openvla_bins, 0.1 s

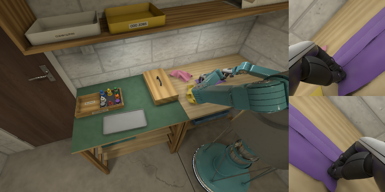R 685 -148 1144, 5 64 77, -27 -73 63, 0, tips 13 49 124, 22 49 125, 4 48 125. L 493 -102 1118, 5 64 77, 27 73 -62, 0, tips 14 -50 123, 22 -49 125, 5 -49 124. Base. Camera 1609, -6 -66 -75

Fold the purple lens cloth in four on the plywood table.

128 127 127 128 128 128 0 128 128 128 128 128 128 128 128 128 128 127 127 128 128 128 0 128 128 128 128 128 128 128 128 128 128 128 128
